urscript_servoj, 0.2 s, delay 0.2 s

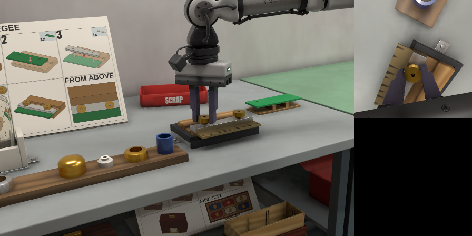R joints 19 92 -94 102 -89 85 -59, 673 267 861, 0 0 -100, 63 78 0, 27. Torso joints 625. Base. Camera -120 494 1128, 93 -20 -31, -22 -97 -5
servoj([0.3352, 1.5995, -1.6471, 1.7797, -1.5606, 1.4879, -1.0224])
rq_move(193)
set_torso([0.625])
set_base([0.000, 0.000, 0.0000])

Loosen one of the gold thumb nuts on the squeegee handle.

servoj([0.3362, 1.5997, -1.6429, 1.7806, -1.5623, 1.4894, -1.9749])
rq_move(217)
set_torso([0.623])
